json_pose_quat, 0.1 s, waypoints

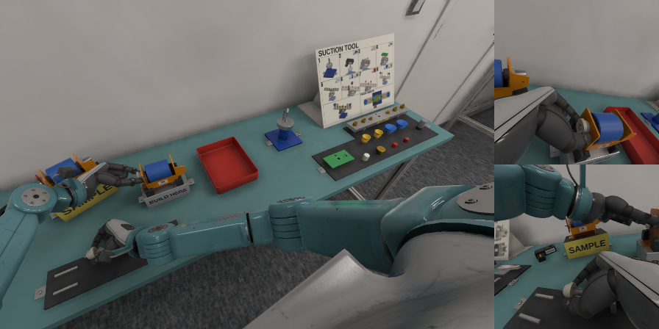R 490 161 32, 10 81 -57, 99 -12 0, 14, tips 15 27 124, 15 67 125, 6 44 65. L 606 5 105, -19 -85 -49, -98 10 19, 13, tips 16 -27 124, 15 -66 125, 6 -45 62. Base. Head -33 48. Camera 111 -42 585, 57 -36 -74, -54 -84 0
{"right": {"position": [0.490, 0.161, 0.032], "rotation": [0.308, -0.664, -0.588, -0.345], "gripper": 0.014, "thumb": [0.015, 0.027, 0.124], "index": [0.015, 0.067, 0.125], "middle": [0.006, 0.044, 0.065]}, "left": {"position": [0.606, 0.005, 0.105], "rotation": [0.427, 0.612, -0.608, 0.272], "gripper": 0.013, "thumb": [0.016, -0.027, 0.124], "index": [0.015, -0.066, 0.125], "middle": [0.006, -0.045, 0.062]}, "base": [0.000, 0.000, 0.000], "head": [-0.572, 0.833]}

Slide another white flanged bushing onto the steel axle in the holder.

{"right": {"position": [0.489, 0.155, 0.032], "rotation": [0.307, -0.661, -0.593, -0.343], "gripper": 0.000, "thumb": [0.015, 0.033, 0.123], "index": [0.016, 0.062, 0.124]}, "left": {"position": [0.606, 0.003, 0.105], "rotation": [0.424, 0.613, -0.609, 0.271], "gripper": 0.000, "thumb": [0.019, -0.039, 0.121], "index": [0.016, -0.054, 0.122]}, "base": [0.000, 0.001, 0.001], "head": [-0.570, 0.833]}
